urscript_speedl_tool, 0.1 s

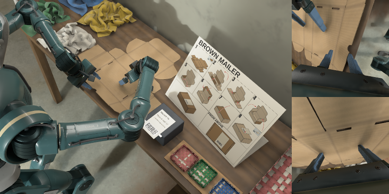R -68 1075 892, -38 81 44, -74 2 -68, 108. L -231 1047 834, 34 90 26, -68 43 -59, 47. Base. Camera 1094, 0 81 58, 100 0 0

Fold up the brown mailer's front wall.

speedl(in_tool([0.000, 0.000, 0.000, 0.00, 0.00, 0.00]), a=5) # right
rq_move(0) # right
speedl(in_tool([-0.005, -0.019, -0.011, -0.14, -0.04, -0.03]), a=5) # left
rq_move(151) # left
set_base([0.000, 0.000, 0.00])
